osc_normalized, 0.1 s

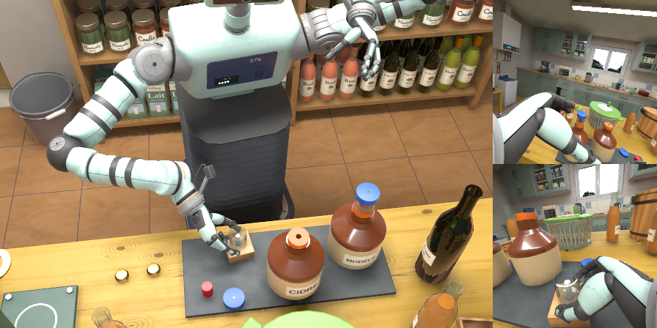R 599 -130 51, 21 75 -63, 96 -27 0, 31, tips 13 9 104, 13 70 105, 5 36 62. L 418 164 344, 47 -74 -49, -88 -46 -15, 81, tips 13 10 103, 18 -89 104, 3 -89 105. Base. Camera 1214 -261 1085, -61 16 -77, 26 97 -1

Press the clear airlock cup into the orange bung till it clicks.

[0.001, 0.002, -0.003, 0.000, 0.000, 0.000, 0.37, 0.000, 0.000, 0.000, 0.000, -0.012, 0.000, 0.000, 0.000, 0.000, 0.000, 0.000, 0.000, 0.000, 0.000, 0.000, -1.00, 0.000, 0.000, 0.000, 0.000, 0.000, 0.000, 0.000, 0.000, 0.000, 0.000, 0.000, 0.000]
